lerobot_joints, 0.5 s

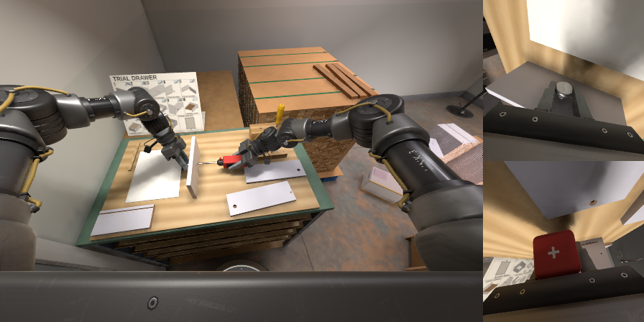R joints 85 14 -124 79 -7 24 -108, 556 44 943, -8 77 -63, -99 -10 0, 42. L joints 92 33 -112 81 -62 29 58, 535 234 959, -24 -35 -90, 95 8 -29, 30. Torso joints 823. Base. Head 0 52. Camera 126 0 1512, 61 0 -79, 0 -100 0
{"right_j1.pos": 85.4, "right_j2.pos": 14.0, "right_j3.pos": -124.2, "right_j4.pos": 78.8, "right_j5.pos": -7.1, "right_j6.pos": 23.7, "right_j7.pos": -107.8, "right_grip.pos": 38, "left_j1.pos": 91.6, "left_j2.pos": 33.5, "left_j3.pos": -112.5, "left_j4.pos": 80.8, "left_j5.pos": -62.4, "left_j6.pos": 29.1, "left_j7.pos": 57.8, "left_grip.pos": 27, "t1.pos": 823.0, "forward.pos": 0.0, "left.pos": 0.0, "turn_left.pos": 0.0, "pan.pos": 0.0, "tilt.pos": 52.1}

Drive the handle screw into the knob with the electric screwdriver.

{"right_j1.pos": 85.5, "right_j2.pos": 13.6, "right_j3.pos": -124.2, "right_j4.pos": 78.4, "right_j5.pos": -7.2, "right_j6.pos": 24.1, "right_j7.pos": -107.8, "right_grip.pos": 29, "left_j1.pos": 91.5, "left_j2.pos": 33.1, "left_j3.pos": -112.2, "left_j4.pos": 80.9, "left_j5.pos": -62.3, "left_j6.pos": 28.9, "left_j7.pos": 58.3, "left_grip.pos": 0, "t1.pos": 823.1, "forward.pos": 0.0, "left.pos": 0.0, "turn_left.pos": 0.0, "pan.pos": 0.0, "tilt.pos": 52.1}
